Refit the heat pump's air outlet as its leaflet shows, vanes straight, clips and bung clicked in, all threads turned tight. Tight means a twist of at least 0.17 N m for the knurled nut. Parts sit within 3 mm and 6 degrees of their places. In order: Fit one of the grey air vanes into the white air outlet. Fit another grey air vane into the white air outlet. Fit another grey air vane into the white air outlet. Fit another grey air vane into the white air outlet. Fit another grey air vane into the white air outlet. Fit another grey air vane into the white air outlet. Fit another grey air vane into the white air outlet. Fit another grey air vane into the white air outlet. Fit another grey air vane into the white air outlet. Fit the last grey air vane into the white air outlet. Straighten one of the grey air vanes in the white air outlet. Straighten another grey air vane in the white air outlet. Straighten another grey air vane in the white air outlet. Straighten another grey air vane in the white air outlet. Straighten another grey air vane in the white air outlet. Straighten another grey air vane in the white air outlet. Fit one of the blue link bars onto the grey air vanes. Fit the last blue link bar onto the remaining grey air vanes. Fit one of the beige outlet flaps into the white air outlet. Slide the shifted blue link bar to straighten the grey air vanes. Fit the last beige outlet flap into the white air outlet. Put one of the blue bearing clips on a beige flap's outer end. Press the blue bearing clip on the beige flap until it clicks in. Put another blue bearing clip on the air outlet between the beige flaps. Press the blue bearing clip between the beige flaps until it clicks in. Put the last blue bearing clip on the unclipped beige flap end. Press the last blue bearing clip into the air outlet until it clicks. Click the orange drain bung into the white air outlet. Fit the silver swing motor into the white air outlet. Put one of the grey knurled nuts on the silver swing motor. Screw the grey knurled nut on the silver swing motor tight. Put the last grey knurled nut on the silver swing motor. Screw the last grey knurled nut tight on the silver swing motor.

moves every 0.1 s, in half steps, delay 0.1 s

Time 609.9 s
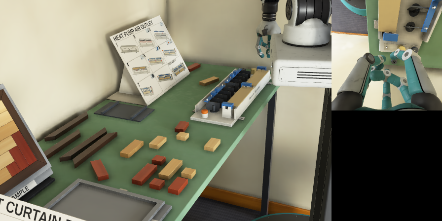C524 R609647732501600501473499596027t500483647i525492646m487482602r484521646l485495646e610510663

R491498509513444490500m501500493
R489498513516424484500m501501494
R488500516516414480500
R489500518516410475500
R488498516514408472500
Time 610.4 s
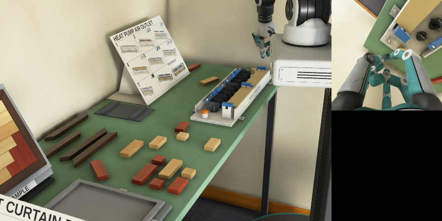C524 R607648737510598518416498554026t500483647i526492646m488483593r484521646l485495646e606508660

R488498516512412468500
R490498515511418466500
R489502513509428467500
R491504512507436467500
R492512511506442469500
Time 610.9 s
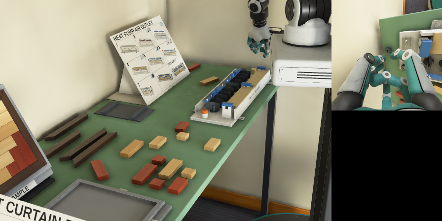C524 R605648741517592535403522491026t500483647i526492646m488483593r484521646l485495646e603508660

R493530508504454475500
R496544505503466480500
R497536504502482487500
R501522502
R502508499
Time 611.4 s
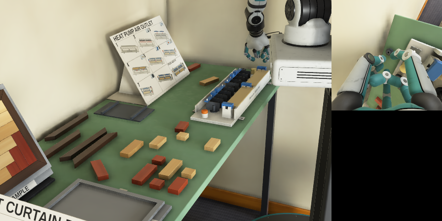C524 R603656743521588543416539462026t500483647i526492646m488483593r484521646l485495646e599513665

hold
hold
hold
R500502500
R504508503
R506516506
